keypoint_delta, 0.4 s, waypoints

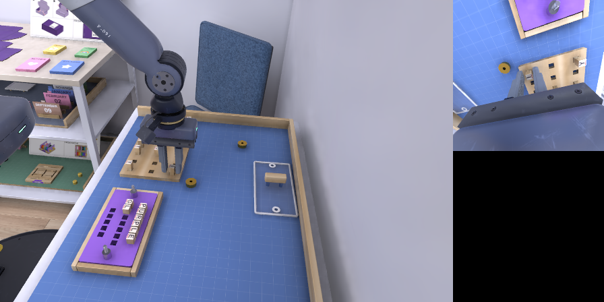R -100 471 562, -1 100 0, -100 0 8, 21. Base. Camera 518, 3 60 80, 100 -5 0

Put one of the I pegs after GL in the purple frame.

R500500501479499500521500497 B500500500
